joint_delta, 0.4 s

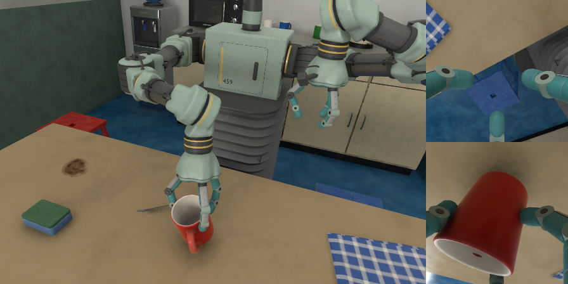R joints 90 3 -87 67 -130 96 121, 613 66 831, 24 12 -96, -10 99 10, 74, tips 0 -54 146, 32 17 145, -38 21 146. L joints 113 55 -79 121 -115 137 -71, 368 262 1002, 0 0 -100, 0 -100 0, 55, tips 0 37 140, 30 -18 138, -30 -17 138. Torso joints 224. Camera 1044 238 1301, -81 -28 -52, -35 93 5

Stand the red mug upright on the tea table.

R530470429545430518530485t499528495i496491498m520473490 L500500500500500500501494t500496494i498501495m502501495
